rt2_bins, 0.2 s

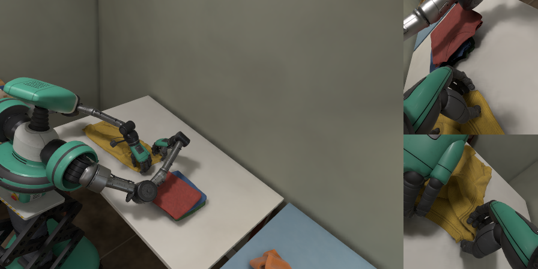R 564 -268 17, 0 7 -100, 9 99 7, 35, tips 15 21 124, 21 72 125, 4 71 125, -13 73 122, -27 75 109. L 424 -250 18, 8 5 -100, 8 99 6, 35, tips 15 -22 124, 21 -71 125, 4 -72 126, -13 -73 122, -28 -75 109. Base. Camera -484 -974 1197, 72 33 -61, 54 -82 18

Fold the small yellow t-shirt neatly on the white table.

0 128 128 128 128 128 128 163 128 129 128 128 127 128 128 128 128 128 126 128 128 127 128 128 128 128 128 128 128 166 128 127 128 128 129 128 128 130 128 128 130 128 128 129 128 128 128 128
